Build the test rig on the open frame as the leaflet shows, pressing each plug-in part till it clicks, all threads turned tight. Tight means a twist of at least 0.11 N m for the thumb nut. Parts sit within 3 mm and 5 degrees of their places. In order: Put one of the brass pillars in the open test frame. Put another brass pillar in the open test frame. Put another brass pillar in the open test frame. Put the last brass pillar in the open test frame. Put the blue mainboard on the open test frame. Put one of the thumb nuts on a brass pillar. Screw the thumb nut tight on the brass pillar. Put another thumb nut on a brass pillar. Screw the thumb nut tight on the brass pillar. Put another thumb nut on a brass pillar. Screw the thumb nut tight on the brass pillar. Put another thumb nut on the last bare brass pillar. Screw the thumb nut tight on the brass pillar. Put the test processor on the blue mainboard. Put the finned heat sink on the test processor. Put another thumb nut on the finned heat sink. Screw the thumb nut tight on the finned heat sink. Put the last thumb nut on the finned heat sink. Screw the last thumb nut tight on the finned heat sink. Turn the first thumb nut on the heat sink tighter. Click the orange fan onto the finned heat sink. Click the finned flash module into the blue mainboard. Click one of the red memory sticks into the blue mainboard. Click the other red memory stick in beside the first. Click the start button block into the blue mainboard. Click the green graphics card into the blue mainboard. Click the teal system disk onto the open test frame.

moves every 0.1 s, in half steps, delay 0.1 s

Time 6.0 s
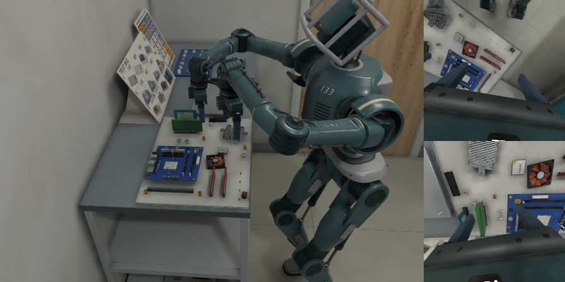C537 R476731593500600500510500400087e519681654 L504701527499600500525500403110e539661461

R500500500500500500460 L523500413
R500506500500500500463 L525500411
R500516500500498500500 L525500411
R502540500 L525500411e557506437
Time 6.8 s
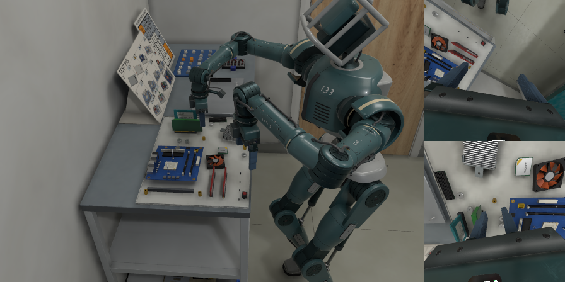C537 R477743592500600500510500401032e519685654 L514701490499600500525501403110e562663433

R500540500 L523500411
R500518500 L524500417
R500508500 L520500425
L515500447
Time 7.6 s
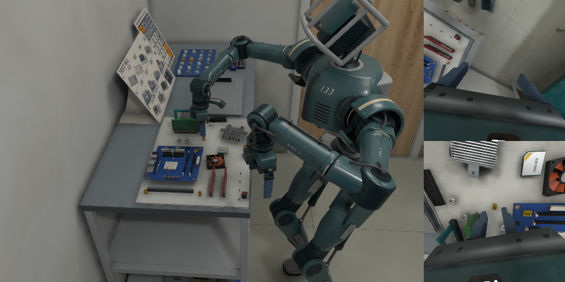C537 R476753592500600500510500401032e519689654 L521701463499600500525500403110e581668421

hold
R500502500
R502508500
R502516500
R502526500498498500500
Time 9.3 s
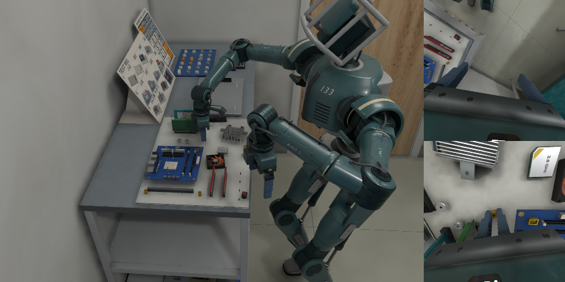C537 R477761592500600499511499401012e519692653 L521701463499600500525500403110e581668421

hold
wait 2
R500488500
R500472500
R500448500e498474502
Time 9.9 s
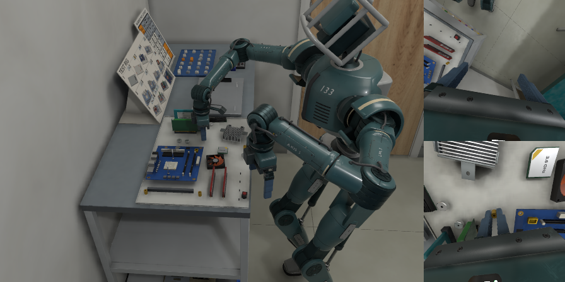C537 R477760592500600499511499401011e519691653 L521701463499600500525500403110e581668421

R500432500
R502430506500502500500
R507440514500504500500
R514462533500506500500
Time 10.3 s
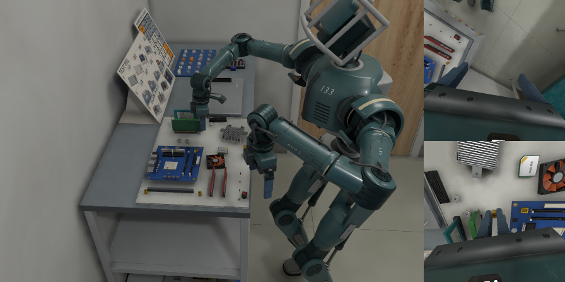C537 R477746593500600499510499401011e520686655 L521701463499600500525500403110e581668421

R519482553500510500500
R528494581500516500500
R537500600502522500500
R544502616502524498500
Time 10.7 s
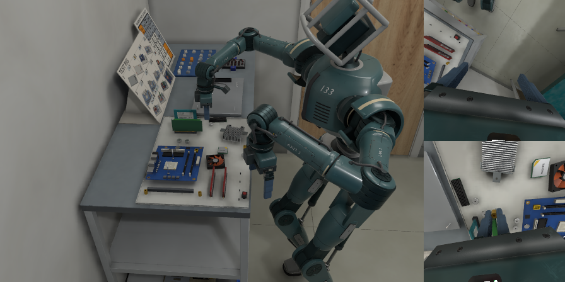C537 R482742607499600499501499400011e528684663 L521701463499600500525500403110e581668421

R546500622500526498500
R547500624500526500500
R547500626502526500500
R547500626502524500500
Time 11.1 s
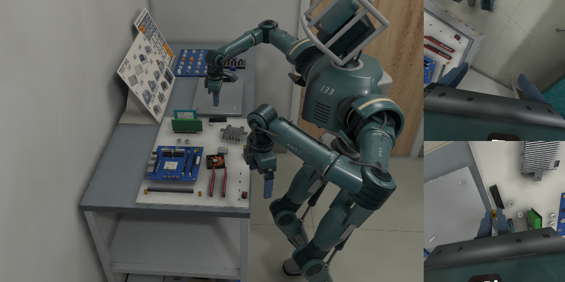C537 R492743632499600499482499402011e549682676 L521701463499600500525500403110e581668421

R547500624500526498500e599488525
R547500624500526498500e595494517
R547500624500526500500
R547500626502532500500
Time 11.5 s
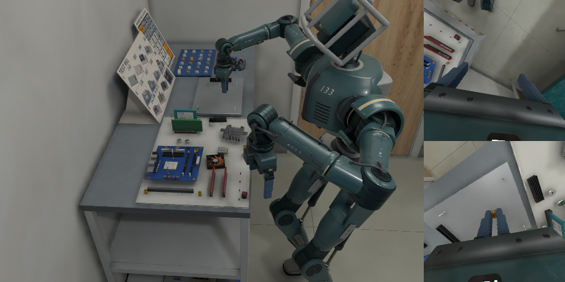C537 R502743658500600499464499407011e571679681 L521701463499600500525500403110e581668421

R549500624502538500500
R544500612502530500500e550494497
R537504600502520500500e534504498
R528516577
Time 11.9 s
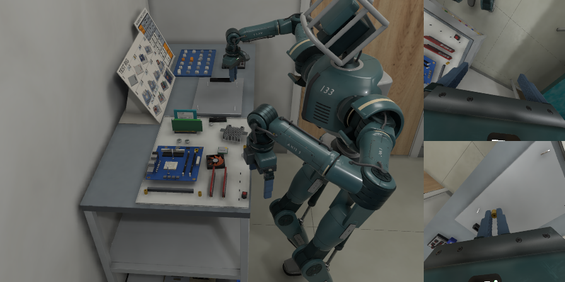C537 R512743683499600499444499417011e585677681 L521701463499600500525500403110e581668421

R521528557
R514532531
R507528514
R500516504
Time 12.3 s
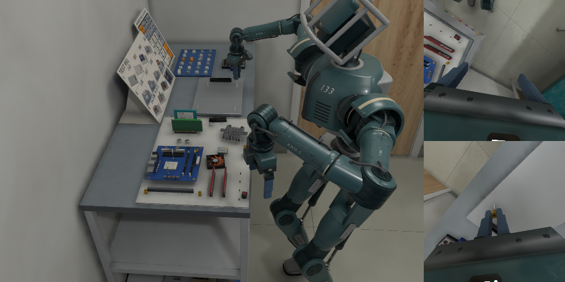C537 R516749694499600500442499419011e588678681 L521701463499600500525500403110e581668421

R500508500
hold
hold
hold
R498504498
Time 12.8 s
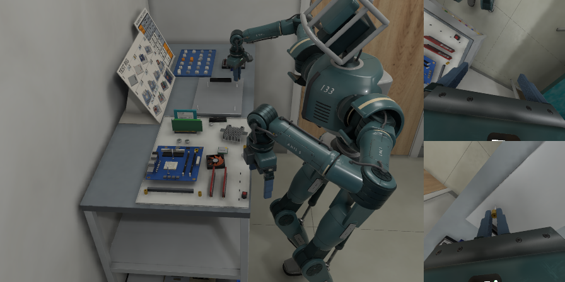C537 R516750694499600500442500419011e588678681 L521701463499600500525500403110e581668421

R496508496498502500500
R498510498
R500510500
R500510500
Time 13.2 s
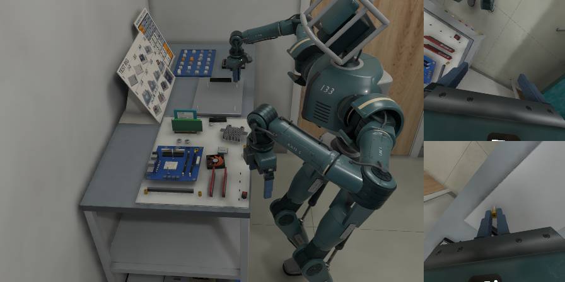C537 R515752693499600499441499419011e587678681 L521701463499600500525500403110e581668421

R500508498
R500506498
R500506500
R500506500
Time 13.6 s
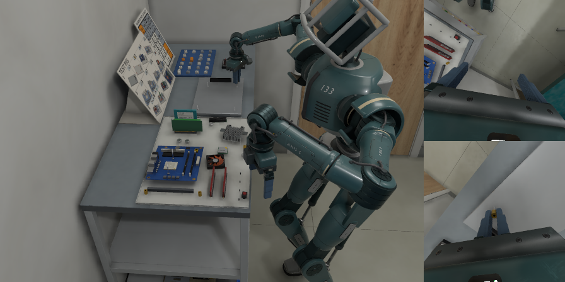C537 R515754693499600499441499419011e587678681 L521701463499600500525500403110e581668421

hold
hold
hold
R500504500
R500510500
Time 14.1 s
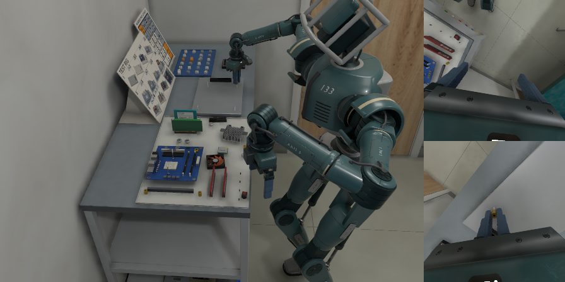C537 R515754693499600499441499419011e586678681 L521701463499600500525500403110e581668421

R500518500
R500522500
R500520500
R500514500
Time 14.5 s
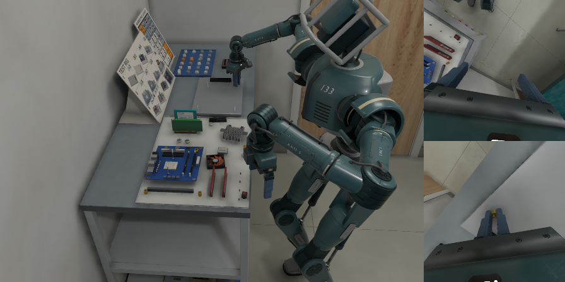C537 R515758693499600499441499419011e585678681 L521701463499600500525500403110e581668421

R500508500
R500504500
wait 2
R500504500500498500512
hold
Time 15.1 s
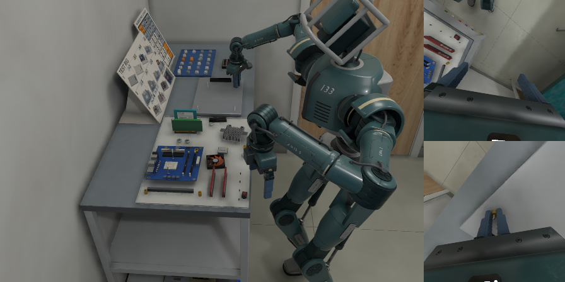C537 R515759693499600499441499419011e585678682 L521701463499600500525500403110e581668421

hold
hold
hold
hold
R500488500
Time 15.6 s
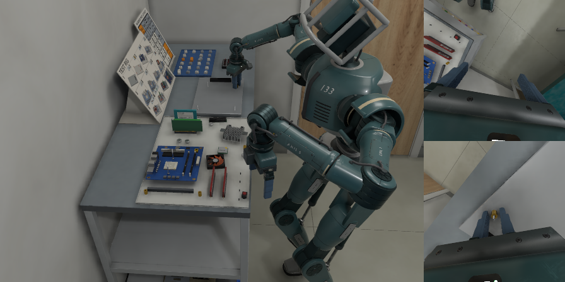C537 R515760693499600499442499419023e585678681 L521701463499600500525500403110e581668421

R500472500e508506500
R500456500
R498450498500500500508
R495464486
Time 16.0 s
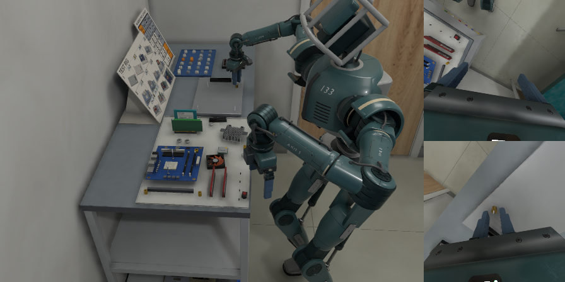C537 R515753693499600499442499419024e587678681 L521701463499600500525500403110e581668421

R492482468500498500500
R487494443500496500500
R484498419500492500500
R480500393500486500500e476502501
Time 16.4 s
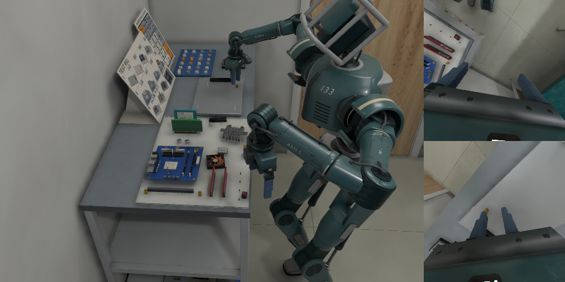C537 R514749687499600499443499418031e587677681 L521701463499600500525500403110e581668421

R481502375500482500500e466506502
R485502367500480500500e458512502
R489500364498480500500
R493500364498482500500
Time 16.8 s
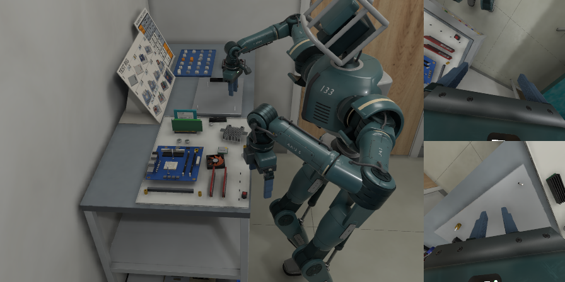C537 R510749661500600500453500412031e581678682 L521701463499600500525500403110e581668421

R497500364500482500500
R501500362500482500500
R505500364498482500500
R511500363498482498500
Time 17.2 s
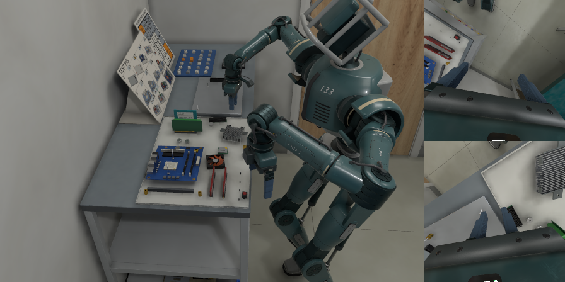C537 R509749629500600500467500406031e565680681 L521701463499600500525500403110e581668421

R515500365498482500500
R519500365500482500500
R525500366500482500500e378516430
R527498374498484500500
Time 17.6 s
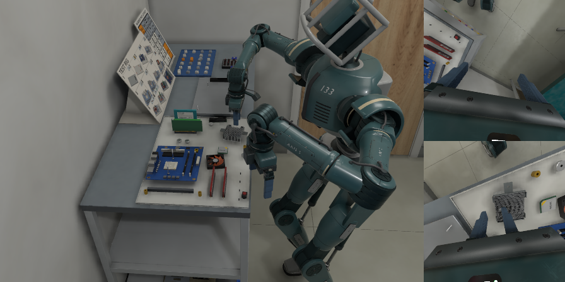C537 R513749600500600500480500402031e541684672 L521701463499600500525500403110e581668421

R526498386498486500500
R523504411498488500500
R517508437500492500500
R510514463
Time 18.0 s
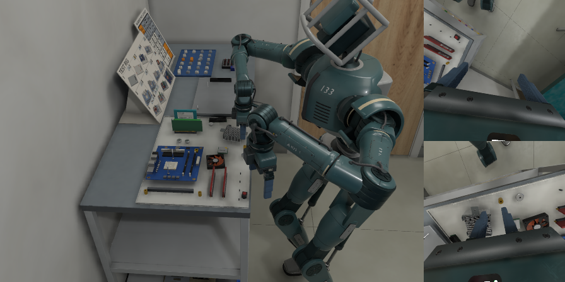C537 R518749579500600500490500401031e520687655 L521701463499600500525500403110e581668421

R505520484498498498500
R502516496
hold
R500502500
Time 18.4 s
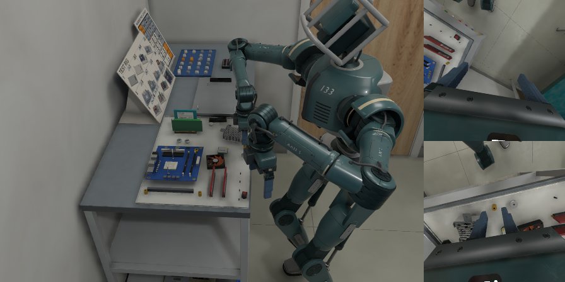C537 R519752576501600500491500400031e517690650 L521701463499600500525500403110e581668421

hold
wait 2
R500506502
R500516502502500502500
R500530502
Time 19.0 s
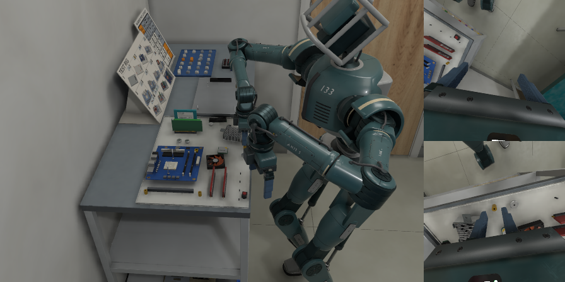C537 R519754576500600500491500400031e517690650 L521701463499600500525500403110e581668421

R500536500
R500532500
R500522500
R500512500e498498498
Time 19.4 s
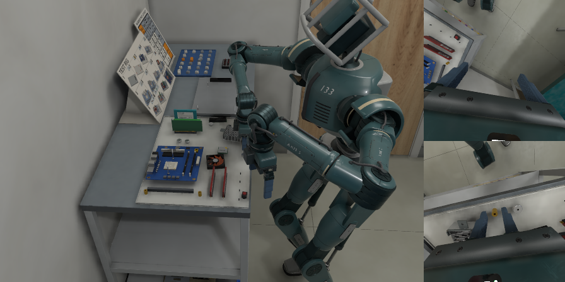C537 R519760576500600500491500400031e517693650 L521701463499600500525500403110e581668421

hold
hold
R500500500
R500500500500500500468
hold
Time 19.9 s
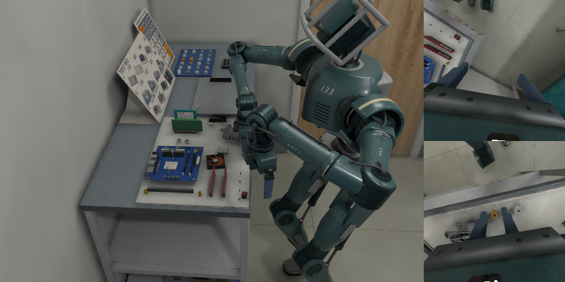C537 R519761576500600500491500400031e516693649 L521701463499600500525500403110e581668421

hold
hold
hold
hold
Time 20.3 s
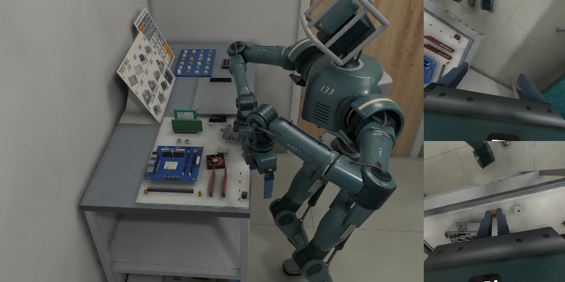C537 R519761576500600500491500400011e516693649 L521701463499600500525500403110e581668421

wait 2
R500490500
R500474502
R497450510
R491434522500502500500
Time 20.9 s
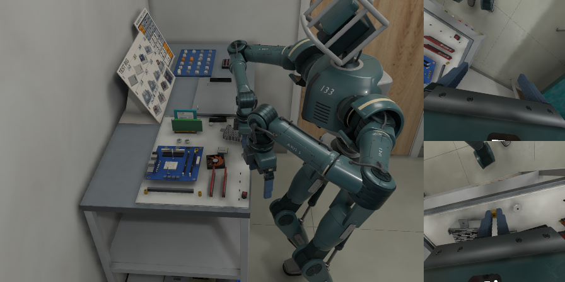C537 R519758576500600500491500400011e517692650 L521701463499600500525500403110e581668421

R484440545500508500500
R478456567500512500500
R469478592500514500500
R462492612500516500500
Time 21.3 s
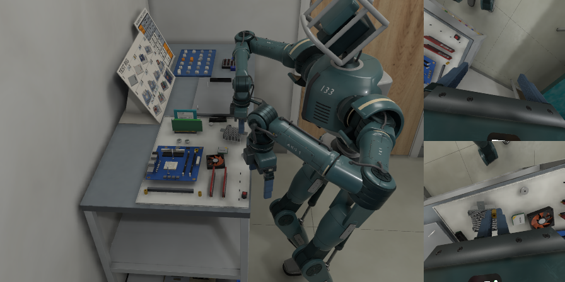C537 R516747585500600500486500401011e524686659 L521701463499600500525500403110e581668421

R460500624500518500500
R459502628502518500500
R459500628502518500500
R459500626502520500500
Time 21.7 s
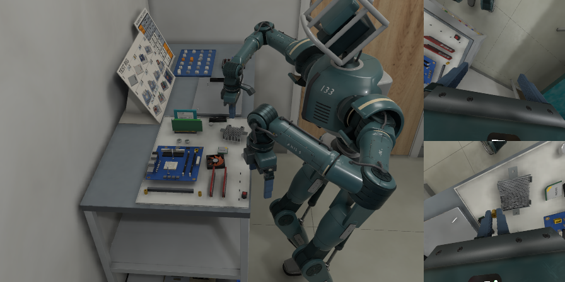C537 R507746613500600500473499404011e546683675 L521701463499600500525500403110e581668421

R459500628502520500500
R459500628500518500500
R457500628500518502500e537498510
R457500626502520502500e524502507
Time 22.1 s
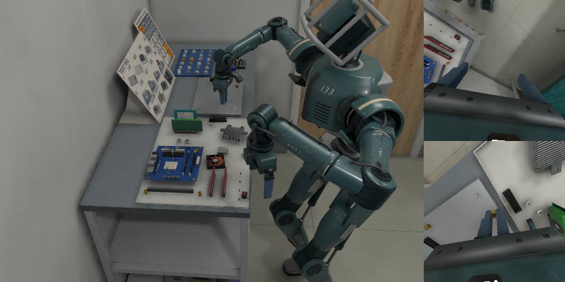C537 R498746640500600499459499409011e560680680 L521701463499600500525500403110e581668421

R459500626502520500500e510502503
R459500626502520500500e498500502
R457502626502522500500e486500497
R456502622502522502500e474502493
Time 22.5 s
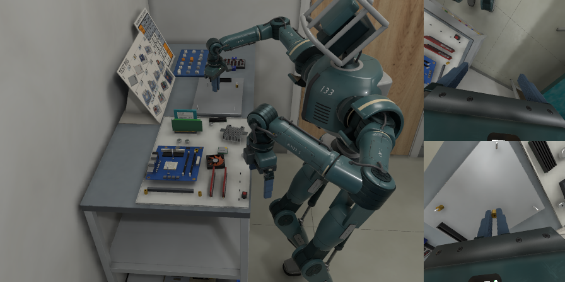C537 R489746668500600499446499416011e563680680 L521701463499600500525500403110e581668421

R460500614500518502500
R465500602502514500500
R472504578502510500500
R479508553
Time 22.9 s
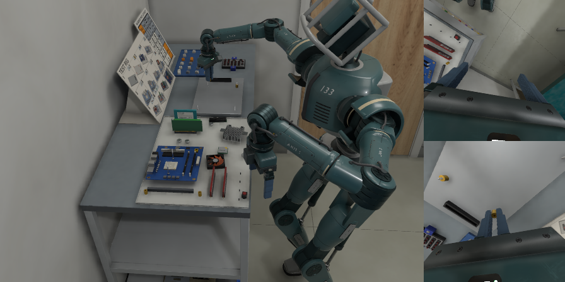C537 R482746691499600499436499423011e556681679 L521701463499600500525500403110e581668421

R488514531502502500500
R493520512
R498516502
R500508500
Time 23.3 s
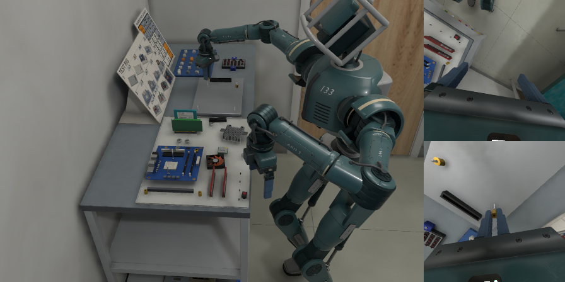C537 R479749697499600500434499425011e551682677 L521701463499600500525500403110e581668421

R500502500
hold
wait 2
R500504500
R500508498498500502500
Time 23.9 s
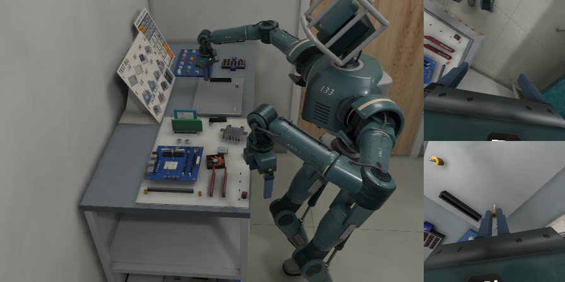C537 R479750697499600500434500425011e551682677 L521701463499600500525500403110e581668421

R502510500
R502510500
R500510500
R498508500
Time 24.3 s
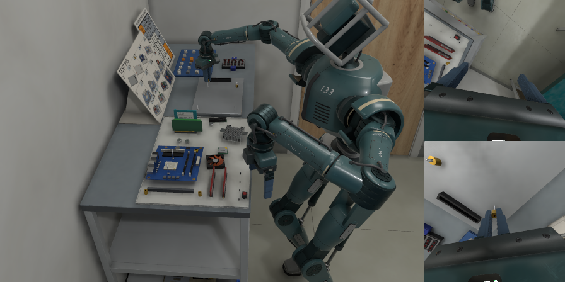C537 R479752697498600499434498425011e551682677 L521701463499600500525500403110e581668421

R500506500
R500506500
R500506500
hold
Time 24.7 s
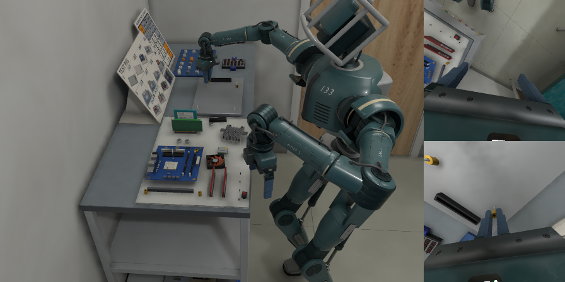C537 R479753697498600499434498425011e551683677 L521701463499600500525500403110e581668421

hold
hold
R500504500
R500510500
R500518500
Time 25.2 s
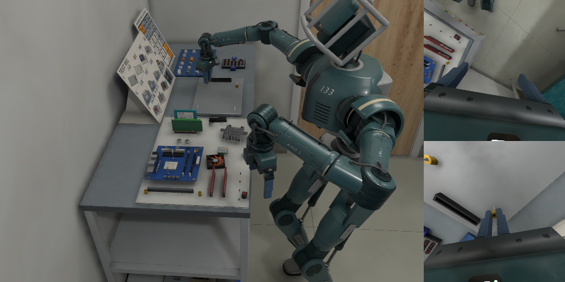C537 R479754697498600499434498425011e550683677 L521701463499600500525500403110e581668421

R500522500
R500520500
R500514500
R500508500
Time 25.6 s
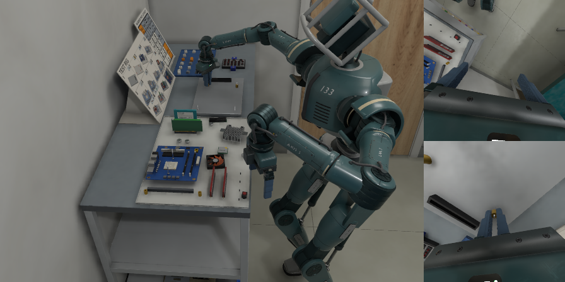C537 R479758697498600499434498425011e549684676 L521701463499600500525500403110e581668421

R500506500
hold
hold
R500504500500500500512
hold
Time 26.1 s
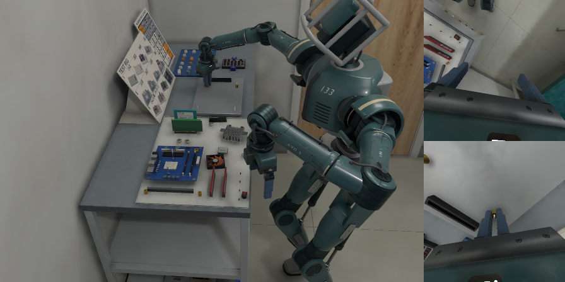C537 R479759697498600499434498425011e549684676 L521701463499600500525500403110e581668421

hold
hold
hold
hold
R500488500
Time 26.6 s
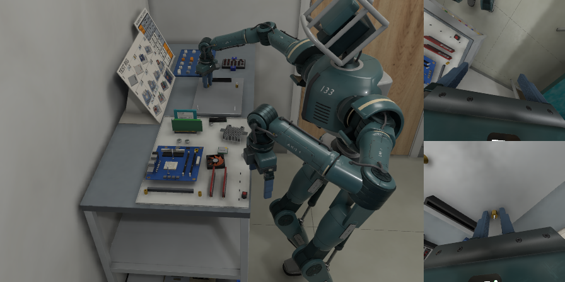C537 R479759697498600499434498425023e549684676 L521701463499600500525500403110e581668421

R500474500
R500450500
R500436494500500500508
R499436480
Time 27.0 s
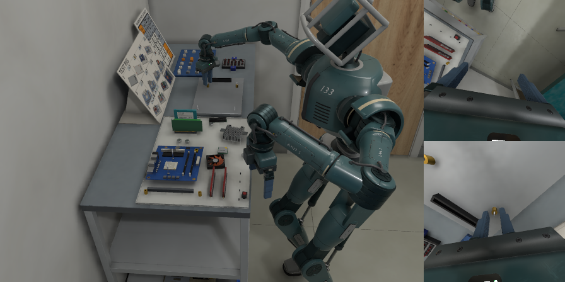C537 R479756697498600499434498425023e551683677 L521701463499600500525500403110e581668421

R498448462
R497470436
R497488414
R496498392
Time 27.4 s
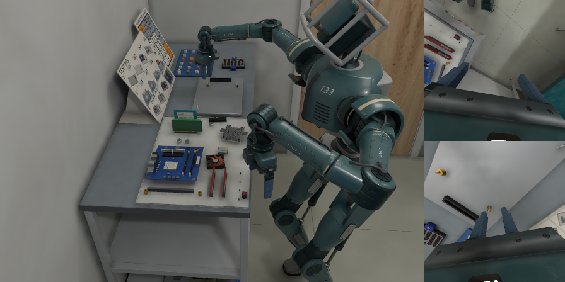C537 R479743689498600500434498425031e554681678 L521701463499600500525500403110e581668421

R498500378
R497502370
R497500368
R497500366e459502486
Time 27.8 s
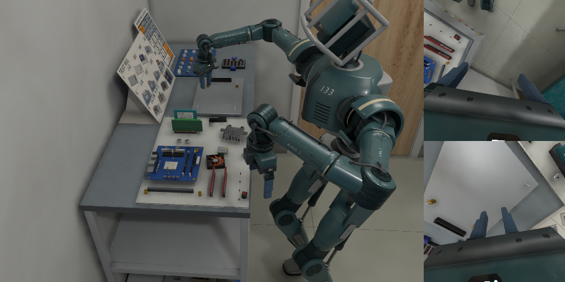C537 R478743664498600500434499425031e553681677 L521701463499600500525500403110e581668421

R497500366e451498479 Le504496500
R497500368
R497500368
R497502368
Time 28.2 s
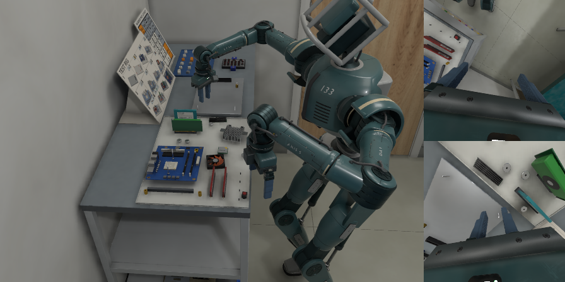C537 R478742636498600500434499425031e543682673 L521701463499600500525500403110e581668421

R497500368
R497500368
R497500370e427498436
R497500368
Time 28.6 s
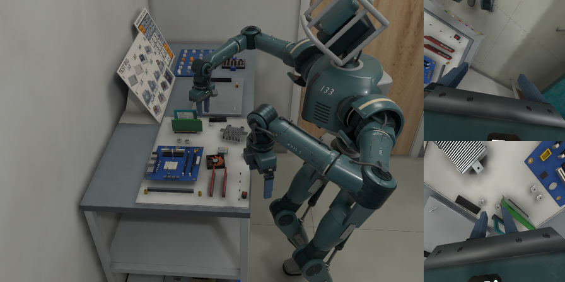C537 R477742608499600500434499425031e528683663 L521701463499600500525500403110e581668421

R497498368
R497500368
R497500370498498500500
R499500368
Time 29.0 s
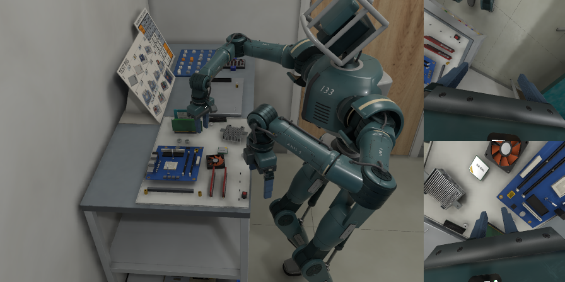C537 R476742580499600500434500425031e513683646 L521701463499600500525500403110e581668421

R499500368
R497500368500500500500
R497500370
R499500370
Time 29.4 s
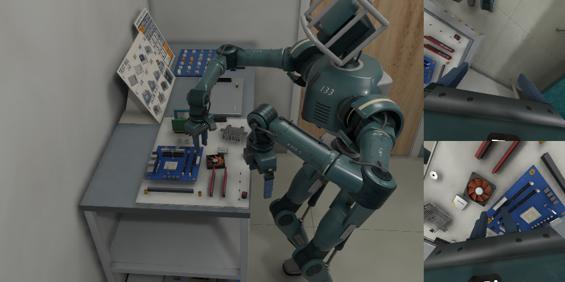C537 R476742552500600500435500424031e503685622 L521701463499600500525500403110e581668421

R499502372
R498504380
R499512396
R498528422
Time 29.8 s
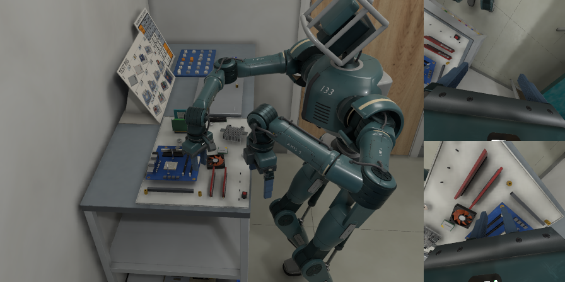C537 R475743525500600500435500424031e501685595 L521701463499600500525500403110e581668421

R497544444
R496542470
R499532488
R498518498
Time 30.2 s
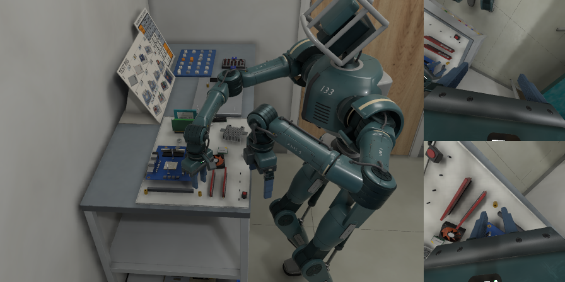C537 R475750512500600500435500424031e505689580 L521701463499600500525500403110e581668421

hold
R500502500
R500502500
hold
